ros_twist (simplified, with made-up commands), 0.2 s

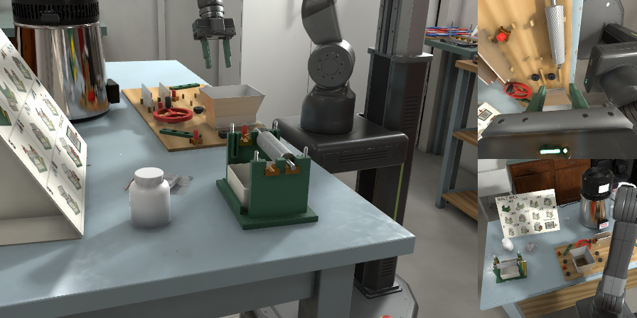R 322 -164 957, 0 43 -90, -100 1 0, 46. Base. Camera 823 1241 1256, -35 -86 -36, -93 37 3

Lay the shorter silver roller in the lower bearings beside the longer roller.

twist: {linear: {x: -0.032, y: -0.176, z: -0.098}, angular: {x: 0.11, y: -0.01, z: 0.02}}
gripper: {position: 0.046}
cmd_vel: {linear: {x: 0.000, y: 0.000}, angular: {z: 0.00}}
